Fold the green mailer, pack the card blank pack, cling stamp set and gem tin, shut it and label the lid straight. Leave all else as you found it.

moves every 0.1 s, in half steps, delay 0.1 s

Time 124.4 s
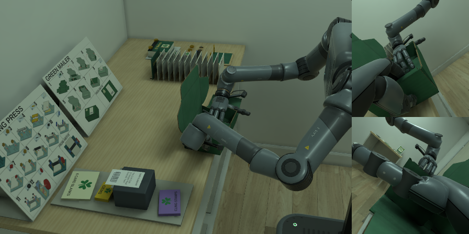C534 R535756614482588455472452417072t625518541i529609622m506604624r482605621e634715660 L519746566508595529475530408004t517459621i525439623m506437623r486433620e574702476

L499518506528500493500t505477489
L501522507519500495500t504478490i499510496
L501526510t504480491
L502532512t504478490m500505498r500504499
L502534512
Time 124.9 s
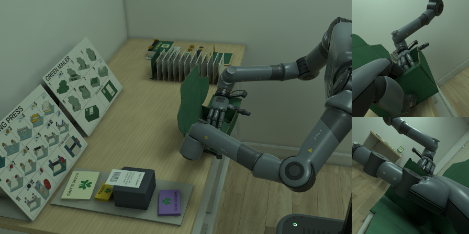C534 R535756614482588456472452417072t625518541i529609622m506604624r482605621e634715660 L519747566511590541476543413005t517457620i525437623m506435623r486432621e577705477

hold
L502532512t504480491m500505498
hold
hold
R500520497502496496500 L499524514499502498500
R498510494503494495500 L493516516496506498500
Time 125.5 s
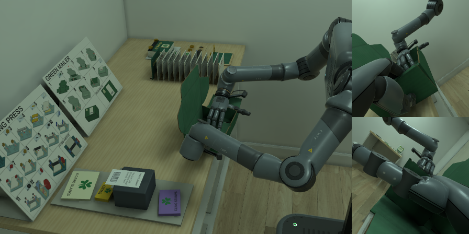C534 R535756614482588456472452417072t625518541i529609622m506604624r482605621e634715660 L519747566510591541475542413004t517456620i525436623m506434623r485431621e576705477

R495502494503492495500 L490508519496508498500
R493492498506492495500 L488502520496506501500
R496480501508496494500 L490500516488506505500
R501464502509500495500 L493498511481504505500
R507448505512506495500 L498500507474504509500
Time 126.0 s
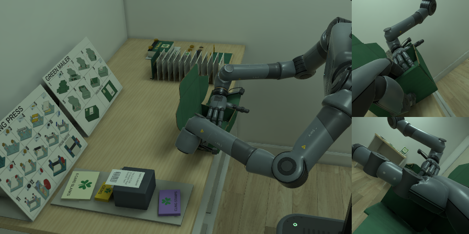C534 R535753613488590458474457414069t625518541i529609622m506598625r482605621e631713663 L517747569511594531469533411004t517455620i525435624m506434624r486432621e571702481

R508450506513508497500 L501504504476504509500
L501504502487502506500i499515495m500506498
R500496500502500499500
hold
L500506497
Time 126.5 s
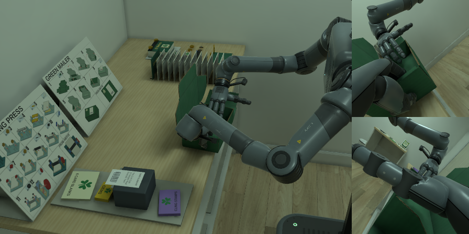C534 R536745614489593465470463412069t625518541i529609622m506598625r482605621e633711666 L517746569506598518466519408004t518455620i525436624m506434623r486433620e569700481

hold
R500500500 L500500500
hold
hold
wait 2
R500494503 L504504502497502500500
